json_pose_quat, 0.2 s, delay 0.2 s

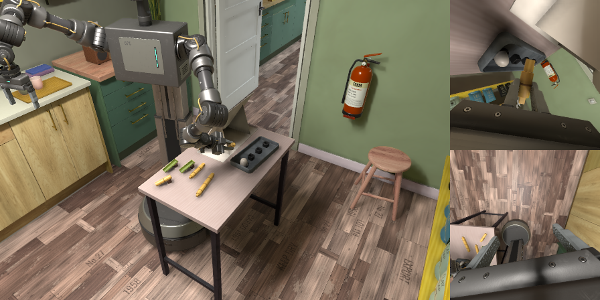R 578 -307 516, 0 0 -100, 0 -100 0, 110. L 136 442 136, -65 57 -51, -74 -31 60, 23. Base. Camera 1464 804 1134, -77 -23 -60, -28 96 -1
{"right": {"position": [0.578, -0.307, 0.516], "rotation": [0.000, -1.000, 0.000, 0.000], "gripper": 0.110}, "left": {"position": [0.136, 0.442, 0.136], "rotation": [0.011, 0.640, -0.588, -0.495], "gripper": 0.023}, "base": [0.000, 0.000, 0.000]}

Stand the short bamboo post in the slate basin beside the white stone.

{"right": {"position": [0.578, -0.307, 0.517]}, "left": {"position": [0.098, 0.466, 0.133], "rotation": [-0.026, 0.716, -0.455, -0.528], "gripper": 0.000}}
